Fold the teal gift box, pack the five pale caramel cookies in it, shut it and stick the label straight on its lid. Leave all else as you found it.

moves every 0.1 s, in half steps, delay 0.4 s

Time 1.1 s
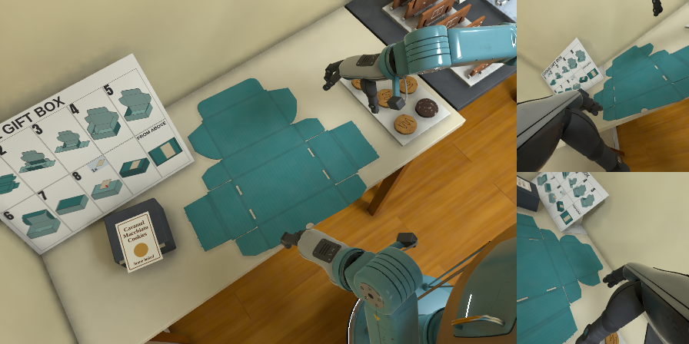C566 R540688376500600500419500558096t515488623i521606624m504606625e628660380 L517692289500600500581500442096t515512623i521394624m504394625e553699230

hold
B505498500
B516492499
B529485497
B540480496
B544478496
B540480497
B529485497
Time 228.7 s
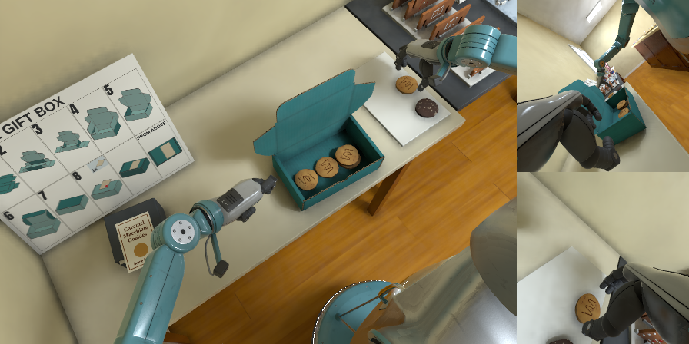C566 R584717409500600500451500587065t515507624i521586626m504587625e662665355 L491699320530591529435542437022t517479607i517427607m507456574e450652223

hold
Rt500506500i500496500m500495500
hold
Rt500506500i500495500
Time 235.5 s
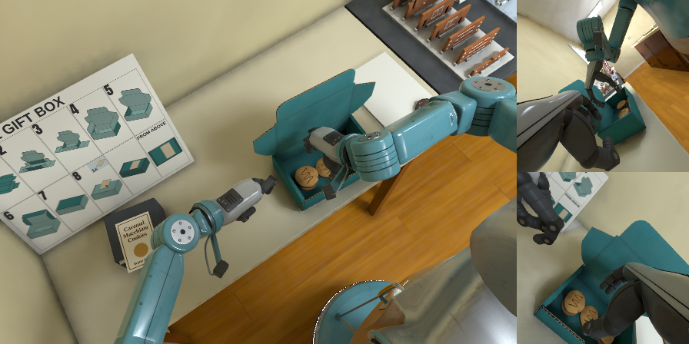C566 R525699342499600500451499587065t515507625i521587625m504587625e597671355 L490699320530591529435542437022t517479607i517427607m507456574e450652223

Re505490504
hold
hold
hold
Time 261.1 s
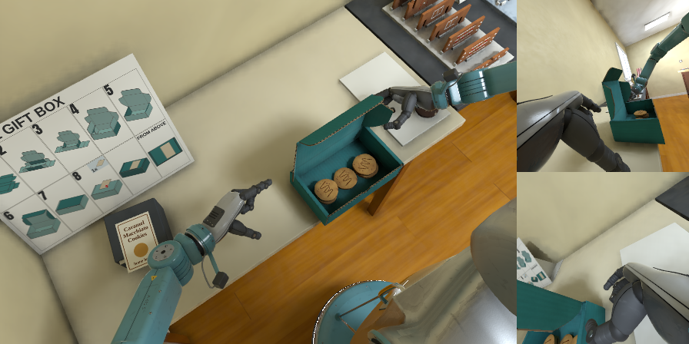C566 R558714376423526442455542579041t515509617i515585618m506543574e656645364 L490704317564572526475552418072t515512623i516395624m506457574e449648224

L494514498509520530500
L494514498507520532500
L493512499507520529500
L494510498507518524500
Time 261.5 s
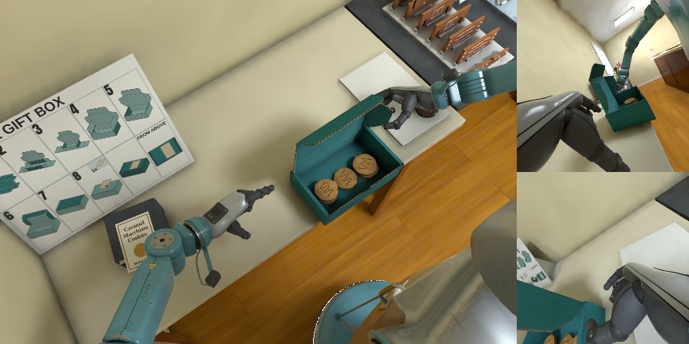C566 R558714376423526442455542579041t515509617i515585618m506543574e656645364 L488707316552582523454550427072t515512623i516395624m506457574e448646228

L496508499506512518500
L498504499502506510500
hold
hold
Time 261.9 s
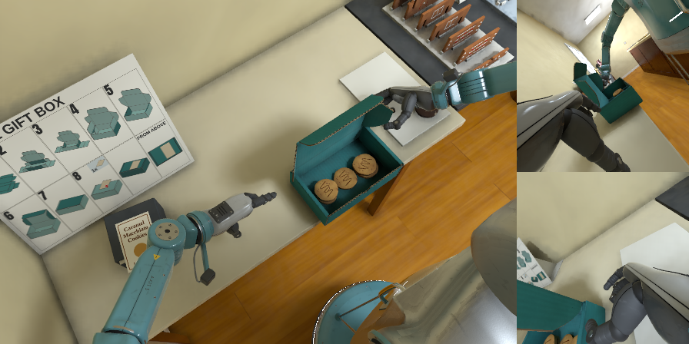C566 R558714376423526442455542579041t515509617i515585618m506543574e656645364 L486711316534592522431540440072t515512623i516395624m506457574e448644230

hold
R489500478500504500500
R479500457500508500500
R471500453500508500500
R466502462 L503500503
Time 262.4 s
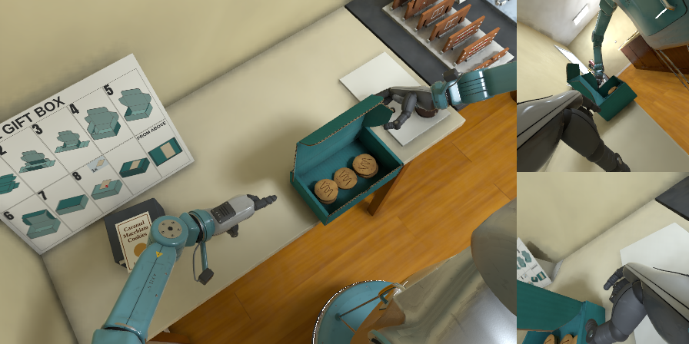C566 R558714376423526442455542579041t515509617i515585618m506543574e656645364 L485712315529593522426536443072t515512623i516395624m506457574e448643231

R476510475 L517502517500504500500
R487518487 L533504530500506500500
R495522496 L540504533500506500500
R498522499 L538504529500504500500
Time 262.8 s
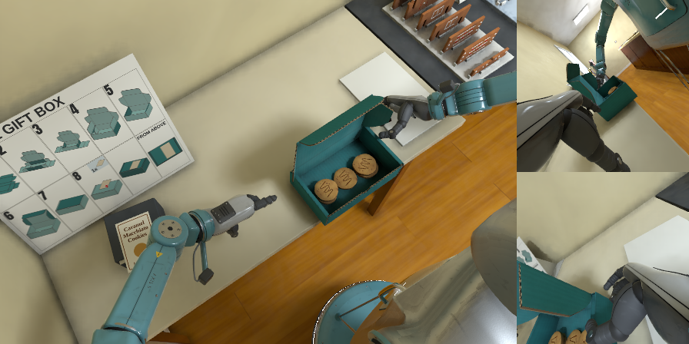C566 R554714369421526445458542580041t515509617i515585618m506543574e660651361 L485711315529593522426536443072t515512623i516395624m506457574e448643231

R501516498 L534504525
R501512498 L531506523500502500500
Rt493502500 L526504519
Rt492502500 L521502515
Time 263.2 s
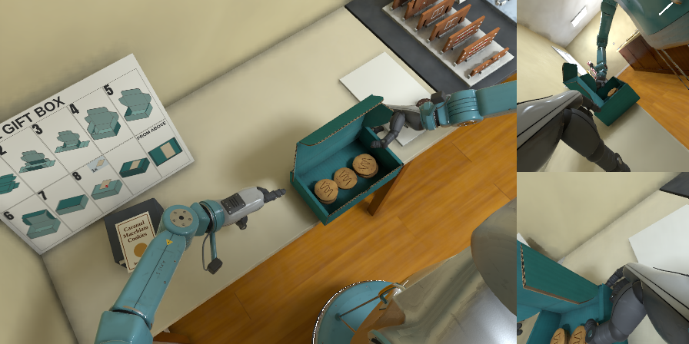C566 R550716366420526445458542580041t516508617i515585618m506543574e659658360 L490712319529593521424536446072t515512623i516395624m506457574e448644238

Rt491503500 L518502512
R500510500t491503500 L514502511
Rt490504499 L508502509
hold
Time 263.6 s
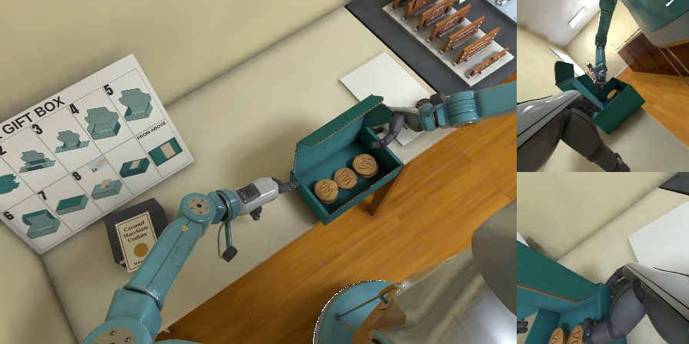C566 R550718365420525445458543580043t520507617i515585618m506543574e658658360 L498713325530593520423536447072t515512623i516395624m506457574e448644244

Rt489504499 L499500502
Li499499500
Rt489504499
hold
